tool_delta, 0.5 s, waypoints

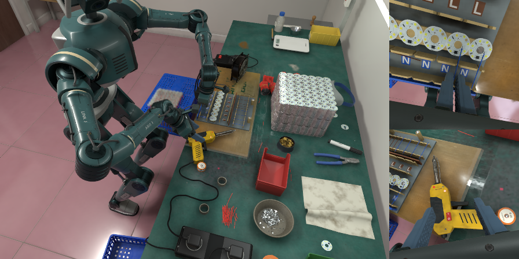R 23 767 693, 60 78 20, 31 1 -95, 62. L 50 836 897, -6 100 1, -26 0 -97, 5. Base. Camera 868, 1 73 68, 100 -1 0

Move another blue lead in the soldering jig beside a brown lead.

R500500500500500500500 L522471481502501549502 B500500500
